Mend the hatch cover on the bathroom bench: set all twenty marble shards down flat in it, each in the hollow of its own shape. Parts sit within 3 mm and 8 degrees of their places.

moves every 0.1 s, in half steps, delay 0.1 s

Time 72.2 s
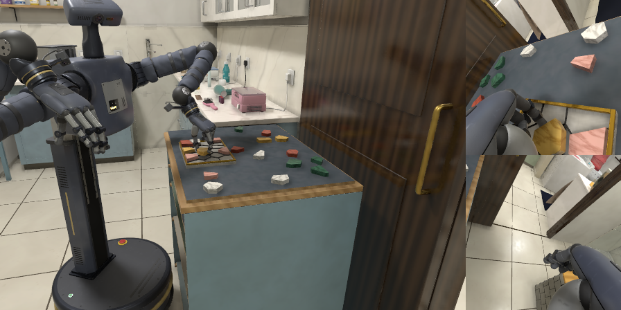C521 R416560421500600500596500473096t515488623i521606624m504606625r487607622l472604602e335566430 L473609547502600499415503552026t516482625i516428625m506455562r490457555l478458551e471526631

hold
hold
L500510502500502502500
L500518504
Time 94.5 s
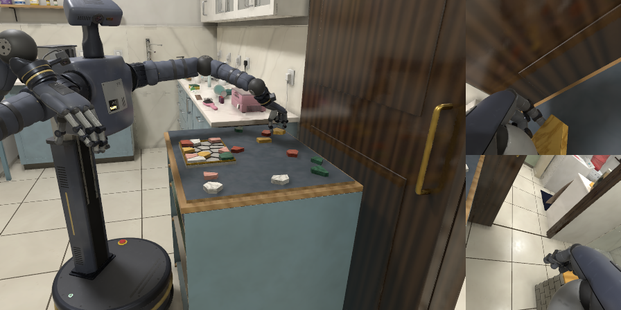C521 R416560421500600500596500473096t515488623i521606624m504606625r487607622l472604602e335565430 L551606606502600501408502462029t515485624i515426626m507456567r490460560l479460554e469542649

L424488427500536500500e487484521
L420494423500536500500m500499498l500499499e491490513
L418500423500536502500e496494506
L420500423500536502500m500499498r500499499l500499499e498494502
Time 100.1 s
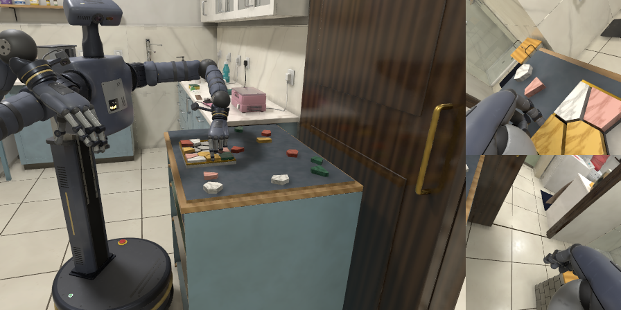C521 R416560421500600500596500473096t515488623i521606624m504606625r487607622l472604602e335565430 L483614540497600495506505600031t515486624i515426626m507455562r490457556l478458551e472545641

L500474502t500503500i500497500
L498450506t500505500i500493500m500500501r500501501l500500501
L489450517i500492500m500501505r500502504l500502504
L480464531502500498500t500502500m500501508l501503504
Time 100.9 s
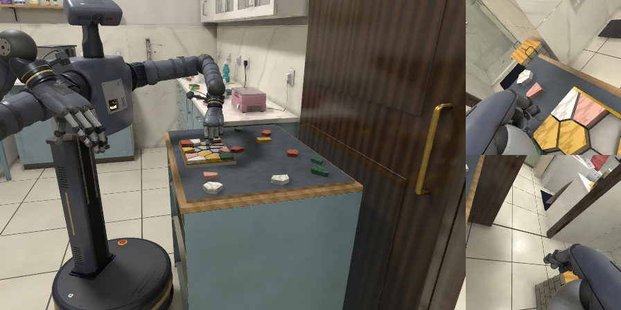C521 R416560421500600500596500473096t515488623i521606624m504606625r487607622l472604602e335565430 L478604549498600496506504600040t515491625i515416626m507456571r490459562l478460555e467541651

L458442566502500500500m500500502r500500502l501500502
L460442566504500500500r500500502
L460442566r500500502
L462442564502500500500l500499501
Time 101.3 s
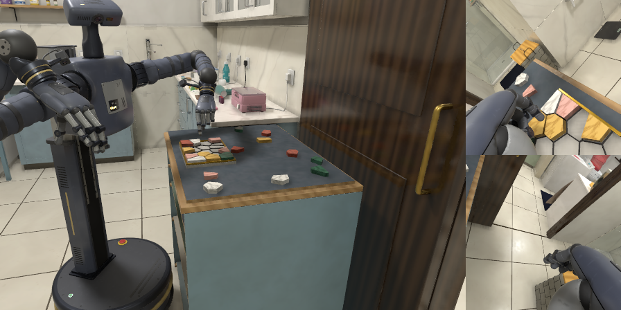C521 R416560421500600500596500473096t515488623i521606624m504606625r487607622l472604602e335566430 L469593564499600498505502600040t515491625i515416626m507456574r490459564l479462558e457537666

L464448558502500498500
L469454550
L476464539504502500500l500500501
L484476525
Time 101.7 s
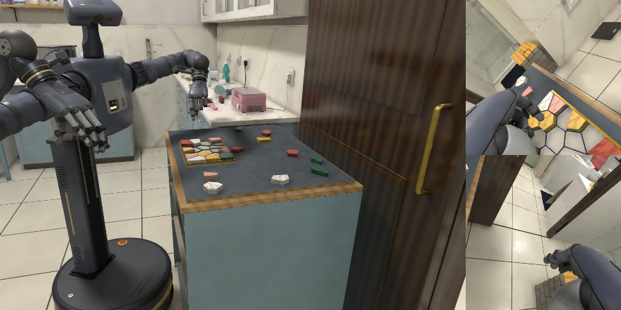C521 R416560421500600500596500473096t515488623i521606624m504606625r487607622l472604602e335566430 L462582576501600498505502600040t515491625i515415626m507456574r490459566l479461559e446537677

L493488512
hold
hold
hold
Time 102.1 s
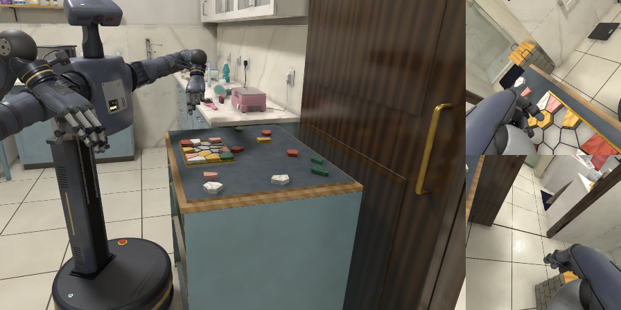C521 R416560421500600500596500473096t515488623i521606624m504606625r487607622l472604602e335566430 L460579580500600500506500600040t515491625i515415626m507456574r490459566l479461560e443537680

B500500501
B500500506
L500500502 B500500517
B500500531
R502500502 B500500543
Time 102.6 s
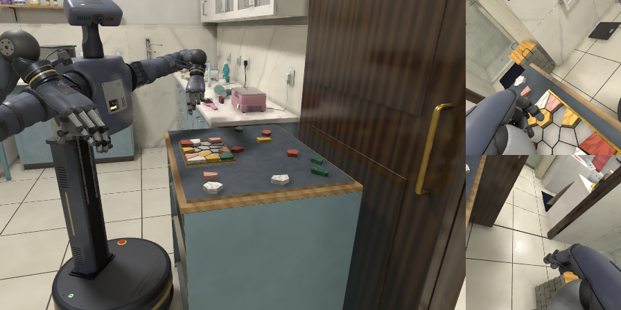C521 R419560422500600500597500474096t515488623i521606624m504606625r487607622l472604602e337566429 L459579581500600500504500600040t515491625i515415626m507456574r490459566l479461560e441537681

R504498504 L500500504500498500500 B501500553
B501500562
B500500570
B500500575
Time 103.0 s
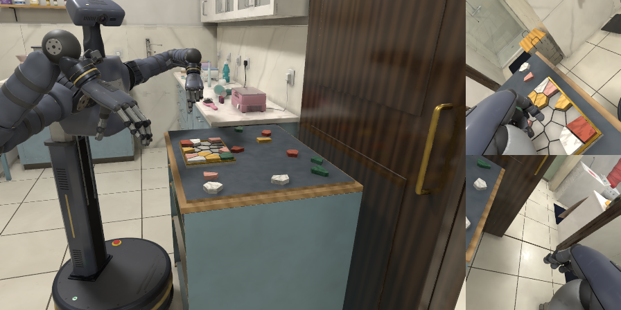C521 R440560432500600500599500489096t515488623i521606624m504606625r487607622l472604602e358565427 L456579596500600500488500599040t515491625i515415626m507456574r490459566l479461560e422537692

R500500502 B501500577
B501500578
B501500578
B501500575
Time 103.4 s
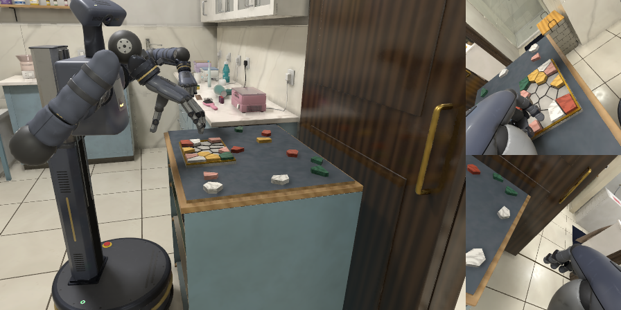C521 R468560453500600500599500512096t515488623i521606624m504606625r487607622l472604602e389565430 L446579617500600500466500594040t515491625i515415626m507456574r490459566l479461560e391537702

B501500569
B501500562
B501500553
R498500498 B501500543
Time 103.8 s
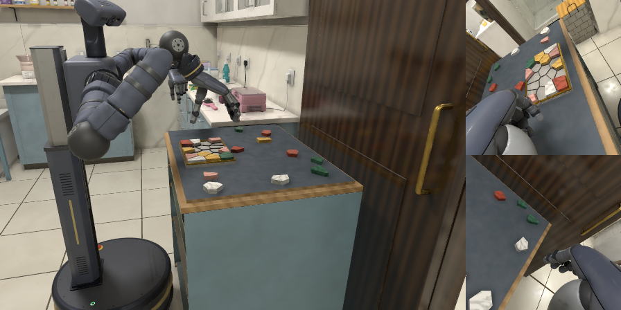C521 R489560478500600500595500532096t515488623i521606624m504606625r487607622l472604602e416565438 L433579633500600500447500585040t515491625i515415626m507456574r490459566l479461560e362537705

B501500531
R498500496 L500500498 B501499518
L502500498
R500500496
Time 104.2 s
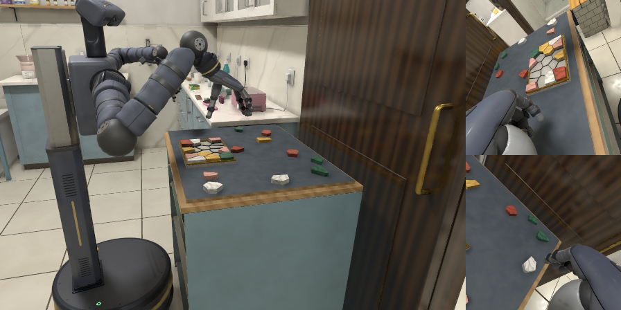C521 R496560491500600500591500541096t515488623i521606624m504606625r487607622l472604602e429565444 L426579640500600500439500579040t515491625i515415626m507456574r490459566l479461560e349537705

hold
hold
hold
B500500500
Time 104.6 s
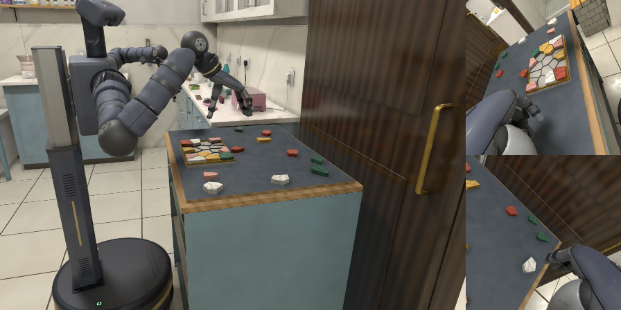C521 R497560490500600500591500541096t515488623i521606624m504606625r487607622l472604602e429566445 L427579640500600500439500579040t515491625i515415626m507456574r490459566l479461560e349537705

Rm500497500
Ri498500500m500480498r500487501l500497502
Ri496500500m500453483r500460494l502476507
Ri495500500m502444459r502439468l506444494
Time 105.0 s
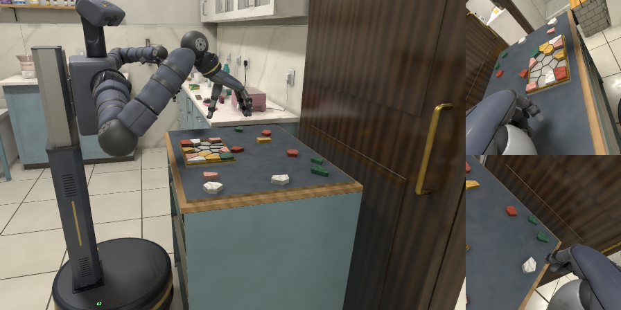C521 R497560490500600500591500541092t515488623i519606624m504584622r487591622l472598605e429566445 L427579640500600500439500579040t515491625i515415626m507456574r490459566l479461560e349537705

Rm502459454r503448451l507438465
Ri498500500m502483466r502474452l505460454
Rr501495473l502489463
Rr500500490l500500487
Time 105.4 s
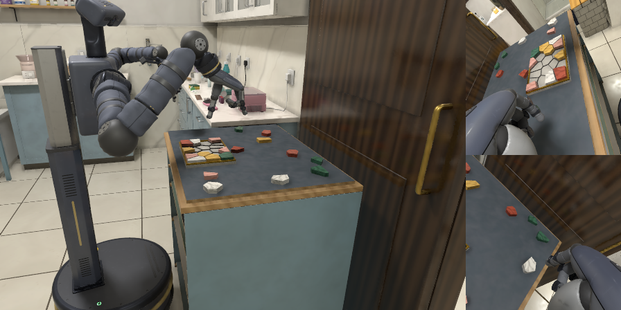C521 R497560490500600500591500541071t515488623i516605624m506544576r490540569l479538565e429566445 L427579640500600500439500579040t515491625i515415626m507456574r490459566l479461560e349537705

Rl501500497
Rr500500499l501500498
Rl501500498e513514509
Re517522511
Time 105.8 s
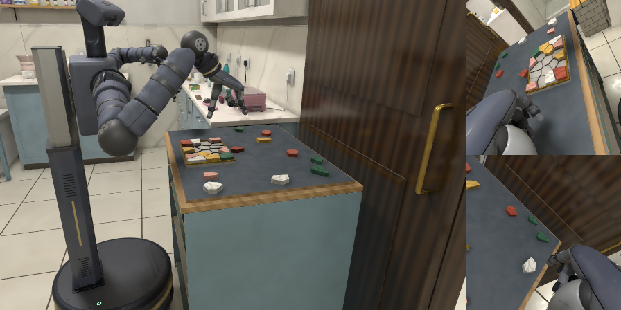C521 R497560490500600500591500541072t515488623i516605624m506543575r490540567l479538561e429566445 L427579640500600500439500579040t515491625i515415626m507456574r490459566l479461560e349537705

Rl500501499e519522513
Re517520513
Re517520513
Re523522517
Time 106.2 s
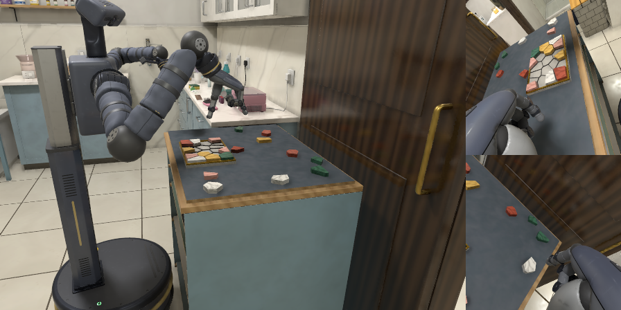C521 R497560490500600500591500541072t515488623i516605624m506543575r490540566l479539560e433571448 L427579640500600500439500579040t515491625i515415626m507456574r490459566l479461560e349537705

Re525524520
Re523522519
Re525520522
R500500500t500502500i500499500e527524524
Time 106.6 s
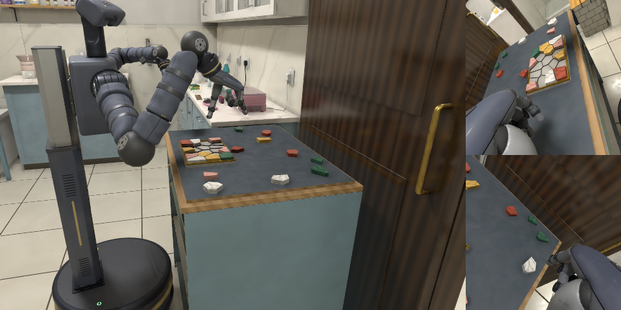C521 R497560490500600500591500541072t515488623i516605624m506543575r490540566l479539560e437575451 L427579640500600500439500579040t515491625i515415626m507456574r490459566l479461560e349537705

R514508505500502500500t500510501i499491501e511510511
R535522512500506500500t500512501i500489501e491488489
R555536521500510500500t500515501i500484501e487474483
R569546526500512500500t500514500i500486500
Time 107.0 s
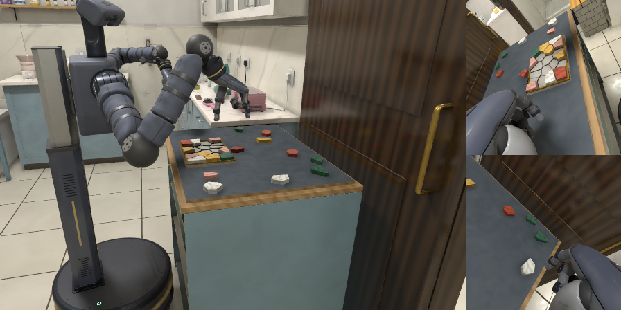C521 R502563492500600500592500539056t515498624i515595625m506543575r490540566l479539560e440576453 L427579640500600500439500579040t515491625i515415626m507456574r490459566l479461560e349537705

R580550531500512498500t500508501i500492501m500500499l500500499
R588556533500510498500t500503500i500499500e514464497
R582552533500510498500t500509500i500492500e516456497
R573546526502510496500t501523497i502478497m500500497r500500497l500501498e518460501
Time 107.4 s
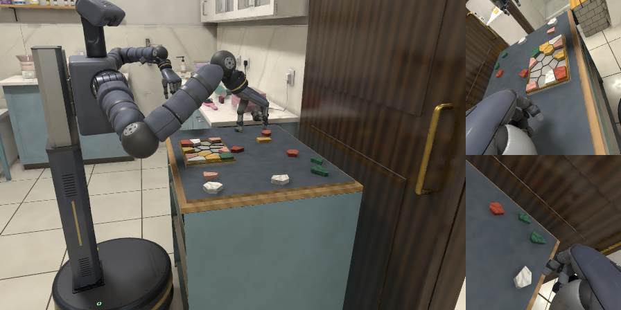C521 R519574498499600500595501532042t515508625i515586626m506543574r490540566l479539559e440569451 L427579640500600500439500579040t515491625i515415626m507456574r490459566l479461560e349537705

R567542524502510496500t499500500i500499500m500500501r501500500l500500501e527486514
R575546526502510498500t499494500m500500501r500500501l500500501e550532541
R586550533500510498500t499488501
R592556538500510498500
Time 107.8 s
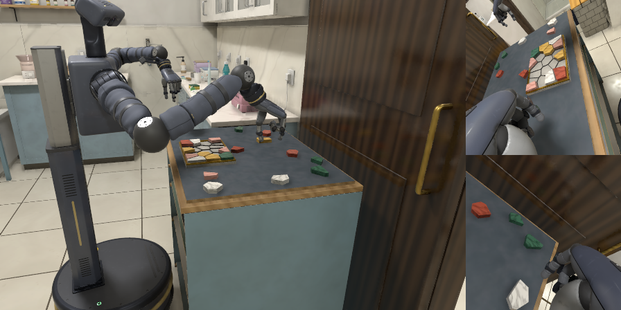C521 R534584503500600501597500525035t515513625i516581626m506543574r490540566l478539560e448566455 L426579640500600500439500579040t515491625i515415626m507456574r490459566l479461560e349537705

R590558537500510498500
R588556535500510498500
R588556533500512496500
R590556535500512496500e549526587
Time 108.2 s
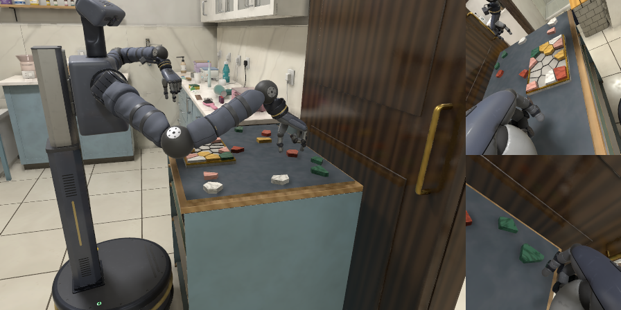C521 R553596511500600501598500517038t515510625i515583626m506543574r490540566l478539560e461577471 L427579640500600500439500579040t515491625i515415626m507456574r490459566l479461560e349537705

R588556535498512498500
R580548533498512498500
R571536526500512498500
R553532519500510498500
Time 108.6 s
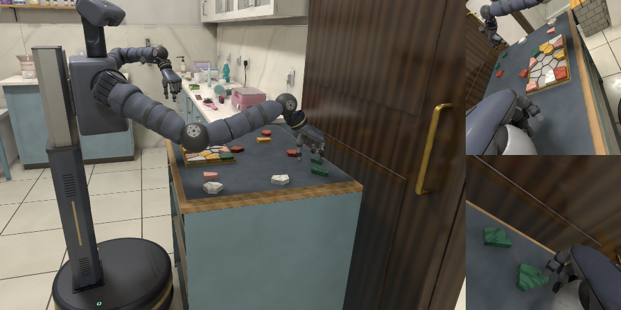C521 R571607517501600500600499509038t515510625i515583626m506543574r490540566l478539560e471579489 L427579640500600500439500579040t515491625i515415626m507456574r490459566l479461560e349537705

R537530514500510496500
R522520507
hold
hold
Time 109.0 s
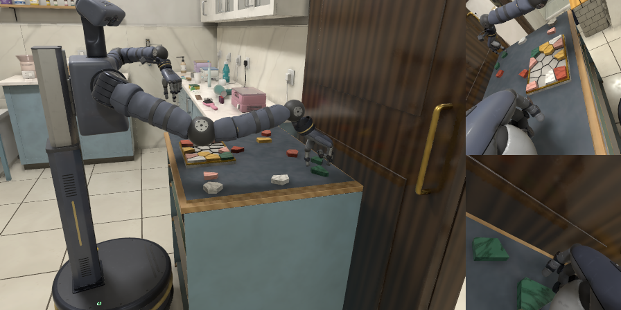C521 R578612520502600500600498504038t515510625i515583626m506543574r490540566l478539560e476577499 L427579640500600500439500579040t515491625i515415626m507456574r490459566l479461560e349537705

R498500500
R500502500t501504500i500497500
R500516500t501506500i500495500
R500530502t500505500
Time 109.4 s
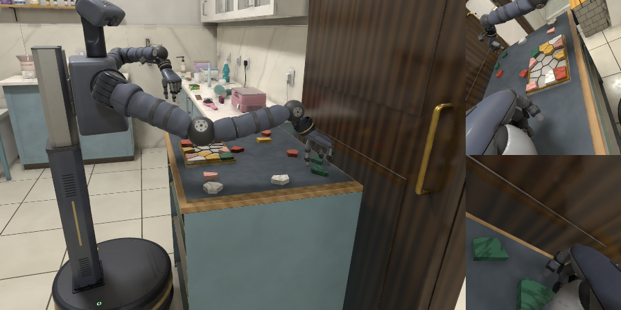C521 R578613520502600500600498504034t515513625i515581626m506543574r490540566l478539560e476578499 L427579640500600500439500579040t515491625i515415626m507456574r490459566l479461560e349537705

R498530502t500504500i500495500
R498518500t500503500i500495500
R500506500t500503500i500495500
R500500500t500504500i500495500
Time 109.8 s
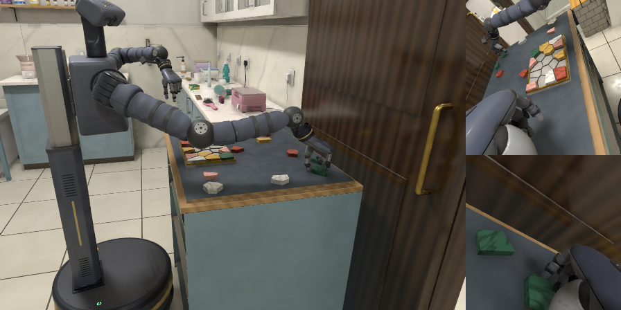C521 R578618520502600500600498504028t515516625i515576626m506543574r490540566l478539560e475580500 L427579640500600500439500579040t515491625i515415626m507456574r490459566l479461560e349537705

Rt500502500i500497500r500500499
Rt500507499i500494499m500500498r500500498l501500498
Rt501511498i501489498m500500497r500500497
Rt501512498m500500497r500500497l501501497
Rt501513498i501487498m500500497r500500497
R500496500m500500497r500500497l501500497
R498476502500496500500m500500497r500500497l500500498
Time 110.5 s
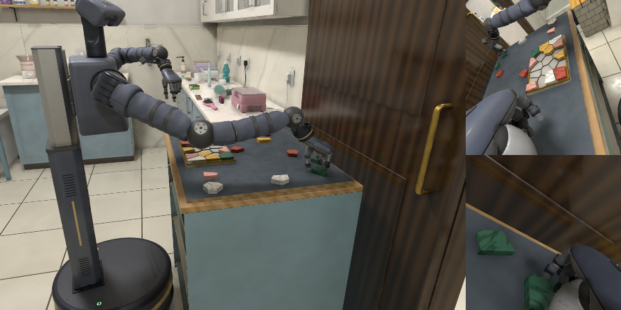C521 R578618520502600500600498504026t515518624i515574626m506543570r490540563l479540557e475580500 L427579640500600500439500579040t515491625i515415626m507456574r490459566l479461560e349537705

R494452504500492500500m500500497r500500497l500500498
R477442511500480500500t500513498m500500497r500500497l500500498
R457450519500470500500
R438464528500464500500m500500497r500501497l500501498
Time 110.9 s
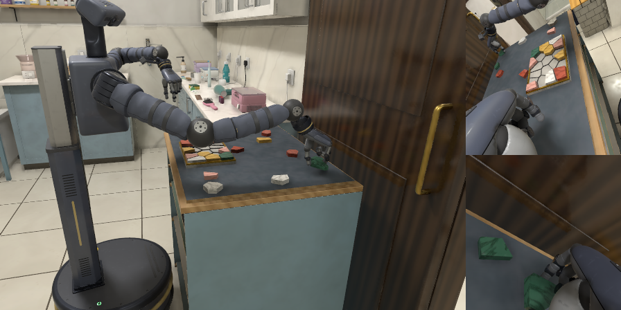C521 R576610521502600500599498511026t515518625i515574626m506544567r490540560l479540554e475578497 L427579640500600500439500579040t515491625i515415626m507456574r490459566l479461560e349537705

R424474536500462502500
R413484541500462502500
R407494545500462502500m500501498r500501499l500501499
R405500544500462502500
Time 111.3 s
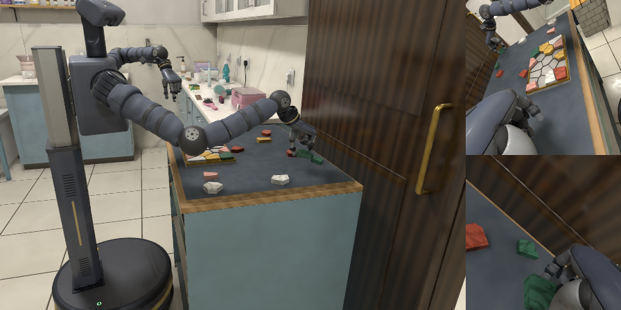C521 R561604529502600500593498536026t515518625i515574626m506544564r490541557l478541552e469582487 L427579640500600500439500579040t515491625i515415626m507456574r490459566l479461560e349537705

R405502544500462502500
R405500544502462502500r499502499e470508460
R405500544502462502500
R405500544500462502500
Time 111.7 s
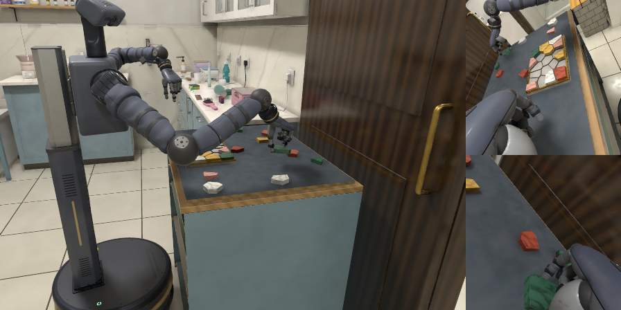C521 R541604538502600501580498560026t515518625i515574626m506545563r490542556l478542551e462586479 L427579640500600500439500579040t515491625i515415626m507456574r490459566l479461560e349537705

R407502545500462502500
R407500545502460502500
R407500545502462502500
R405500544500462502500
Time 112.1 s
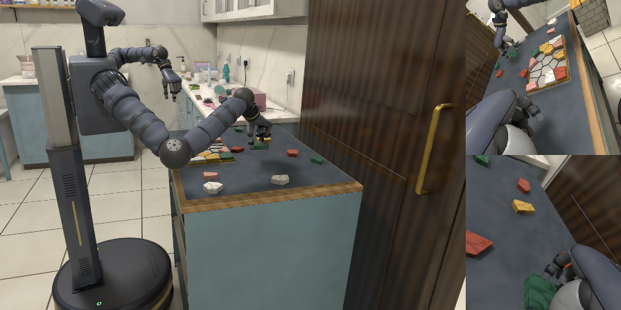C521 R521604548502600501560498580026t515518625i515574626m506545563r490543556l478542551e458587474 L427579640500600500439500579040t515491625i515415626m507456574r490459566l479461560e349537705

R405500544500462502500
R407500547502462500500
R409502545502462502500
R415508541500462502500
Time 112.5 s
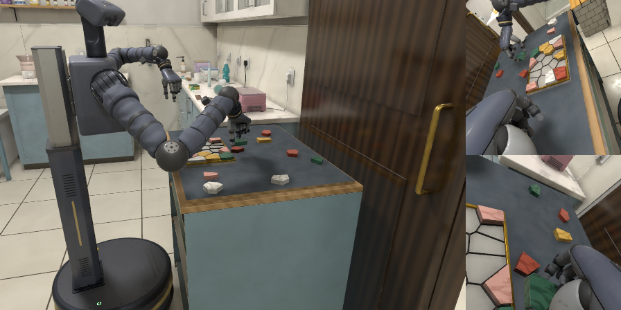C521 R502604557501600501536498593026t515518625i515574626m506545563r490543556l478542551e456589473 L427579640500600500439500579040t515491625i515415626m507456574r490459566l479461560e349537705

R426514536500462500500
R444522527500464500500
R461528518500468502500
R479520509502480502500
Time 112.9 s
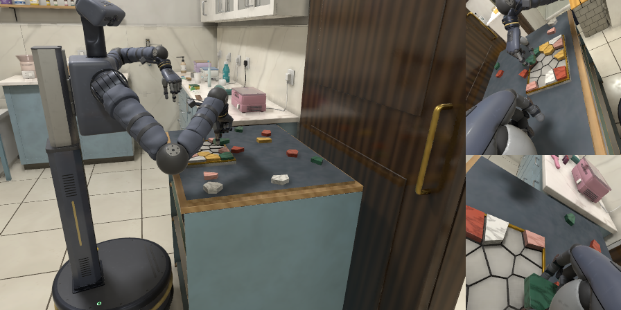C521 R486607565501600501509499600026t515518625i515574626m506545563r490543556l478542551e456592475 L427579640500600500439500579040t515491625i515415626m507456574r490459566l479461560e349537705

R492508504502492502500
hold
hold
R502502498
